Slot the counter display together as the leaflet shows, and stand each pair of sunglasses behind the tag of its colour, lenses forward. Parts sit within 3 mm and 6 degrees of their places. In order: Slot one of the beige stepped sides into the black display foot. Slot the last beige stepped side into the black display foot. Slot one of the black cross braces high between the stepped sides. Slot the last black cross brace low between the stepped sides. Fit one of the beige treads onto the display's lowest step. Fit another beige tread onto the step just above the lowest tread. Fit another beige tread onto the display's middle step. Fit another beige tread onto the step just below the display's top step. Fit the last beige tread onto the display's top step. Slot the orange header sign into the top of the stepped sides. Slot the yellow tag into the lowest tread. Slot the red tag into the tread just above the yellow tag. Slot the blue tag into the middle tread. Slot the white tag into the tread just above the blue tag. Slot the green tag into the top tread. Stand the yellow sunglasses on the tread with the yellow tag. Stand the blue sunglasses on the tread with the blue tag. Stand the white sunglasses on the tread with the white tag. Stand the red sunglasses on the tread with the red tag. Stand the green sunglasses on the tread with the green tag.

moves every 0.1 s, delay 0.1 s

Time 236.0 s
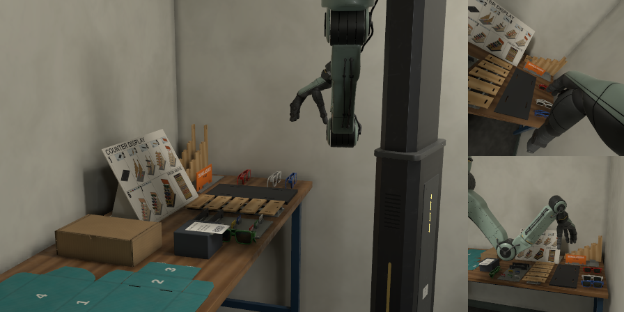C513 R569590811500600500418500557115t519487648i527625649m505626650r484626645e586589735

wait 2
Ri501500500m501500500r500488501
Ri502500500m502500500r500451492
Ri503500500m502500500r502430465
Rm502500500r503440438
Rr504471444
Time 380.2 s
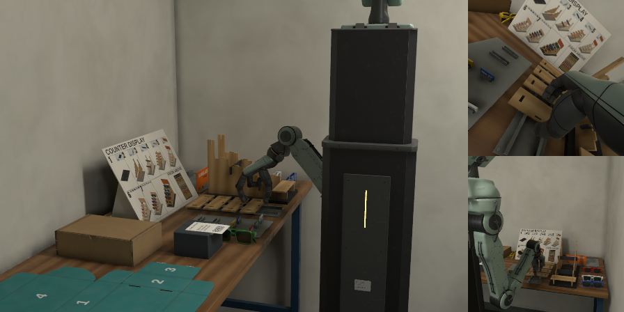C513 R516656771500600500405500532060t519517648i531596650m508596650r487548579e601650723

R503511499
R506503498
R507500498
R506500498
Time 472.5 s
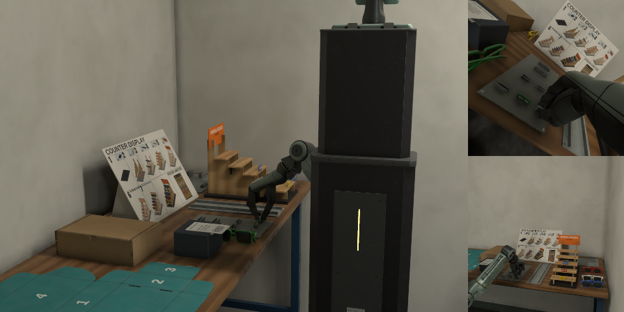C513 R519659735494600502405493532000t519546649i531564650m508564649r487549575e597650671

R500493501t501512496i498493498m500494498r500500498
R499486505t501513495m500494497
R500482514
R501482525t501515495i498492497m499493497r500501498
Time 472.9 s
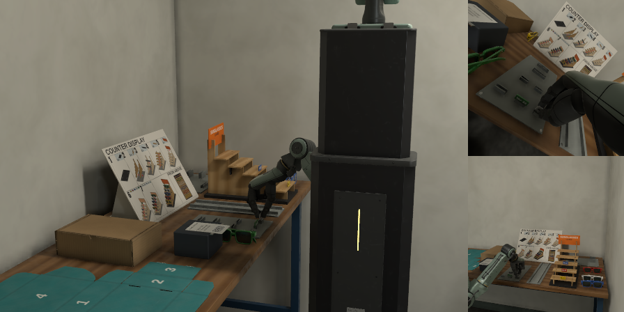C513 R519655736494600502405493532000t519546648i530563650m508564650r487549573e594650676

R501479536t502516495m499493497
R501475543t502517494i498491496m499492496
R500474546500500500500
R499474547t502519493i498490496m499491495r500500499
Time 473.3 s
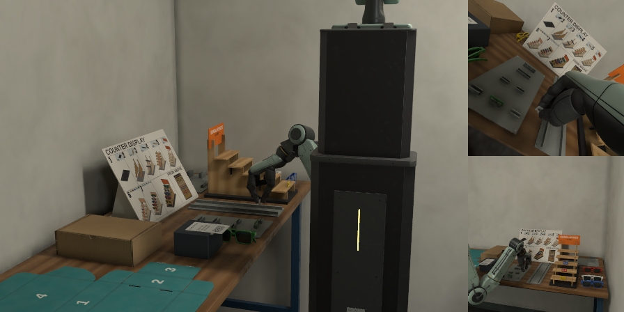C513 R520645753494600502405493532000t519547648i530563650m508564650r487550571e584647694

R498475547
R497476548t502521492r500501498
R495478548
R492479548t502522491i498488495m499490495
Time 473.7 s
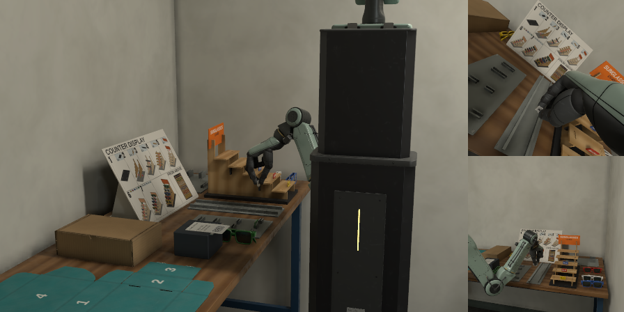C513 R519635774494600502405493532000t519547648i530563650m508563649r487551570e577639716

R490481548501500501500t503523491m499489495r500500499
R489482549t503524490m500489494
R490484550
R490487551
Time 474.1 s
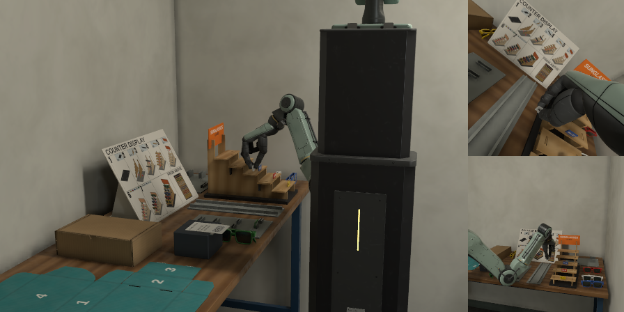C513 R515627793493600501405493531000t519547648i532563650m508564650r487551569e573630729

R489491551
R490495550i496488495r500501499
R493499544
R495502534
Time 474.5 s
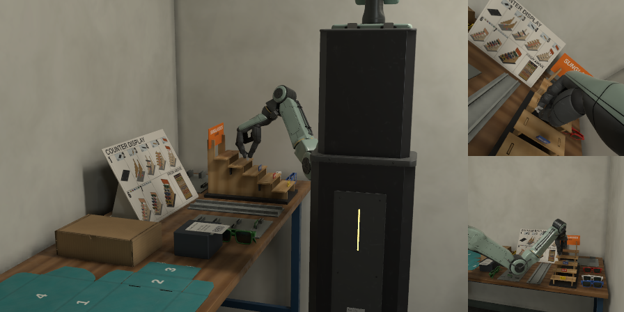C513 R510623818493600501405493531000t520547648i531563650m509564649r487552568e569613747

R496508521
R498513510
R499511503
hold
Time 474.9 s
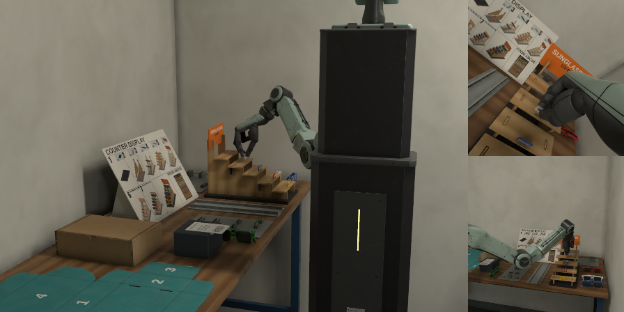C513 R509626826493600501405493532000t520547648i531563650m509564649r487552568e568611749

hold
hold
hold
R501501500500502501500
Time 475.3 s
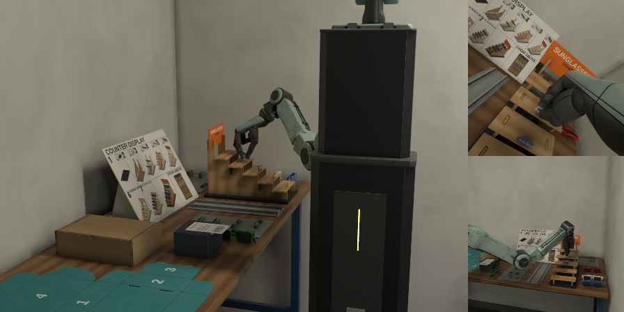C513 R509626827493600502405492532000t520547648i531563650m509564649r487552568e569611749

R502502500501503502500
R502503500
R500503500
R500506500
